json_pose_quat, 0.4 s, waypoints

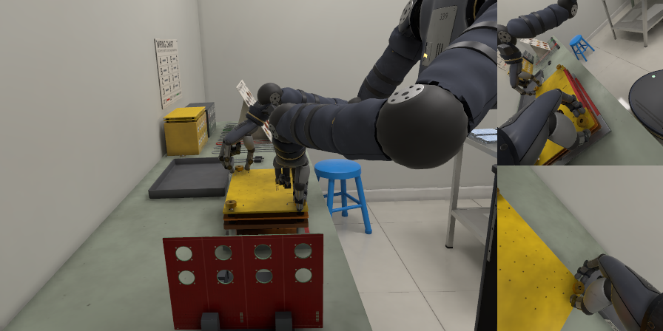R 565 -224 109, 0 -1 -100, 96 27 -1, 30, tips 15 24 125, 24 69 126, 6 69 125, -10 40 63, -21 39 58. L 408 51 110, 0 1 -100, 8 100 1, 31, tips 15 -24 124, 23 -70 125, 7 -70 125, -10 -40 65, -22 -39 59. Base. Camera 456 884 448, 7 -95 -29, -100 -6 -5
{"right": {"position": [0.565, -0.224, 0.109], "rotation": [0.003, 0.605, 0.797, -0.006], "gripper": 0.030, "thumb": [0.015, 0.024, 0.125], "index": [0.024, 0.069, 0.126], "middle": [0.006, 0.069, 0.125], "ring": [-0.010, 0.040, 0.063], "little": [-0.021, 0.039, 0.058]}, "left": {"position": [0.408, 0.051, 0.110], "rotation": [0.002, -0.040, -0.999, -0.005], "gripper": 0.031, "thumb": [0.015, -0.024, 0.124], "index": [0.023, -0.070, 0.125], "middle": [0.007, -0.070, 0.125], "ring": [-0.010, -0.040, 0.065], "little": [-0.022, -0.039, 0.059]}, "base": [0.000, 0.000, 0.000]}

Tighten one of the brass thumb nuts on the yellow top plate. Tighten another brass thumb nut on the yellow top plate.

{"right": {"position": [0.565, -0.225, 0.109], "rotation": [-0.003, 0.245, 0.969, -0.003], "ring": [-0.010, 0.040, 0.064], "little": [-0.021, 0.039, 0.059]}, "left": {"position": [0.407, 0.049, 0.109], "rotation": [-0.002, 0.349, -0.937, -0.001], "thumb": [0.015, -0.024, 0.125], "ring": [-0.010, -0.040, 0.066]}}
